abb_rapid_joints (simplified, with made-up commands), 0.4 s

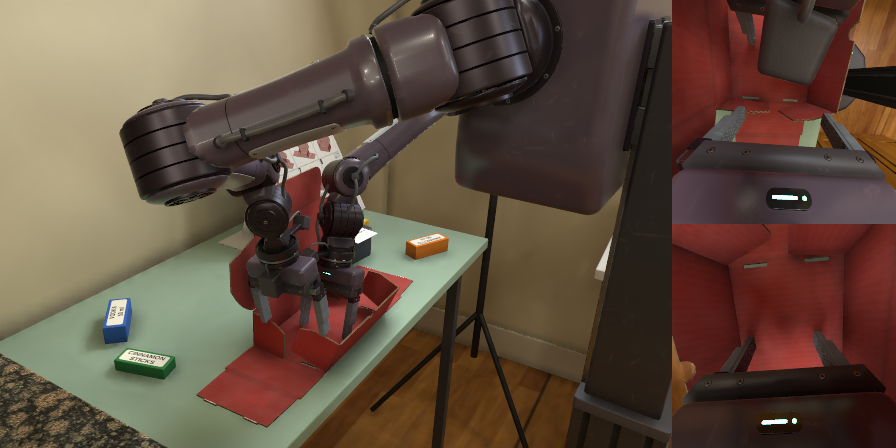R joints 64 21 -109 80 -46 -10 49, 412 -14 17, -3 26 -97, 99 10 0, 84. L joints 66 36 -97 96 -65 -12 62, 394 99 90, -9 -15 -98, -99 -10 11, 110. Torso joints 849. Base. Camera -167 759 632, 54 -75 -39, -81 -59 1
T_ROB_R: MoveAbsJ [63.8,20.8,-108.6,79.8,-45.9,-9.6,48.7], v10, fine, tool0;
T_ROB_R: g_MoveTo 83.6;
T_ROB_L: MoveAbsJ [65.9,36.0,-97.4,95.7,-65.3,-11.9,62.1], v10, fine, tool0;
T_ROB_L: g_MoveTo 110.0;
Set_torso [849.3];
Set_base [0.0,0.0,0.0];

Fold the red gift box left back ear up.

T_ROB_R: MoveAbsJ [62.8,20.1,-109.2,77.8,-44.8,-9.3,47.8], v20, fine, tool0;
T_ROB_R: g_MoveTo 83.9;
T_ROB_L: MoveAbsJ [65.6,33.6,-100.5,98.0,-65.2,-19.7,67.8], v50, fine, tool0;
Set_torso [847.9];
Set_base [0.1,-0.1,0.0];
